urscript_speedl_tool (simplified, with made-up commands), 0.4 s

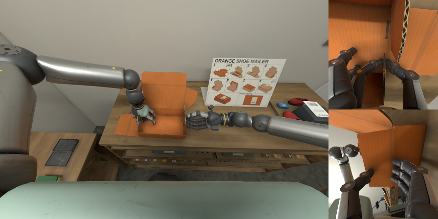R 130 486 302, -97 20 11, 20 98 -2, 42, tips 0 -31 145, 23 29 147, 0 29 147, -23 25 146. L -128 576 359, 1 100 5, -100 1 5, 0, tips 0 12 143, 23 -68 146, 0 -6 145, -23 -65 147. Base. Head 0 53. Camera 595, 0 80 60, 100 0 0

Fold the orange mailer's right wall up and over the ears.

right: speedl(in_tool([0.002, 0.048, 0.030, -0.66, -0.07, -0.08]), a=5)
right: rq_move(171)
right: set_thumb([0.000, 0.000, 0.000])
right: set_index([0.000, 0.000, 0.000])
right: set_middle([0.000, -0.003, 0.000])
right: set_ring([0.000, 0.005, 0.000])
left: speedl(in_tool([0.000, 0.000, 0.000, 0.00, 0.00, 0.00]), a=5)
left: rq_move(255)
left: set_thumb([0.000, 0.000, 0.000])
left: set_index([0.000, -0.008, -0.004])
left: set_middle([0.000, 0.012, -0.005])
left: set_ring([0.000, -0.003, 0.000])
set_base([0.000, 0.000, 0.000])
set_head([0.00, 0.00])
